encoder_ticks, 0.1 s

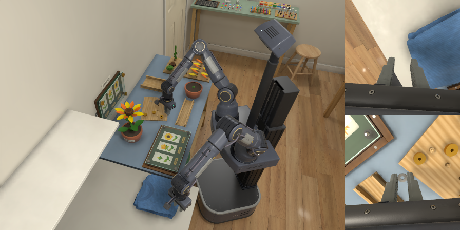R joints 38 35 36 108 -52 53 -2, 434 -291 79, 0 0 -100, 50 -86 0, 16. L joints -5 41 -39 78 8 59 2, 522 398 131, 1 0 -100, 50 -86 0, 28. Torso joints 498. Base. Camera 697 913 1335, -17 -67 -72, -98 22 2
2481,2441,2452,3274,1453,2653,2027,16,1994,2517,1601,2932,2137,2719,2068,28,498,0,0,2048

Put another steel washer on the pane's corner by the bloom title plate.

2428,2423,2453,3360,1438,2624,2135,10,1993,2517,1601,2932,2137,2719,2068,28,497,0,0,2048
